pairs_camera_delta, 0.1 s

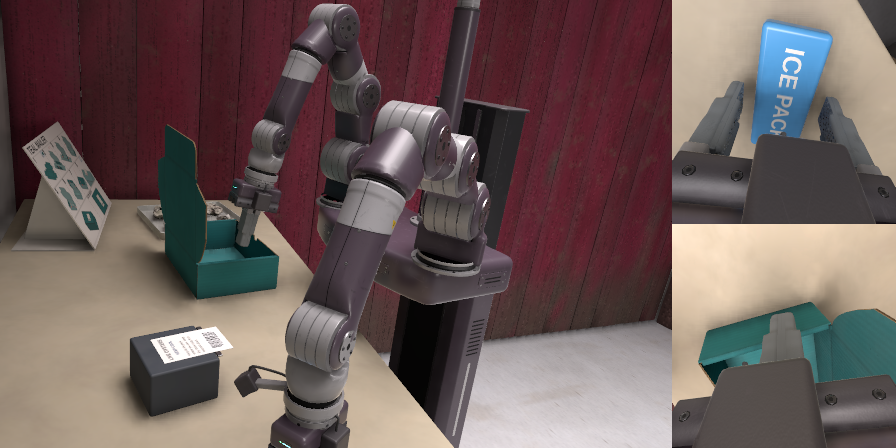R -198 33 1112, -29 94 19, -81 -14 -57, 0. L -42 335 646, -11 94 31, -54 20 -82, 72. Base. Camera 551, 11 -95 -30

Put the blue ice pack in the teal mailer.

R: position x=+0 y=+0 z=+0 | L: position x=-1 y=+17 z=+5 rotation rx=-0.4 ry=-0.4 rz=-0.2 | base forward=+0 left=+0 turn_left=+0.0
